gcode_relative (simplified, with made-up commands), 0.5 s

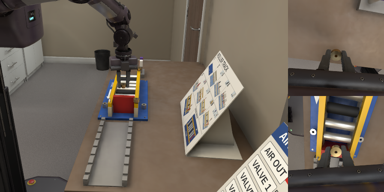R 481 5 117, 0 0 -100, 97 25 0, 25. L 424 559 58, 0 0 -100, 6 -100 0, 25. Base. Camera 566 -1103 573, 0 91 -42, 100 1 3

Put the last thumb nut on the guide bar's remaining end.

T1 G91 G1 X-46.2 Y-58.2 Z-16.7 A0.4 B-0.1 C6.2 S0.3
T2 G91 G1 X3.0 Y-105.2 Z26.5 A0.1 B-0.1 C2.3 S0.0
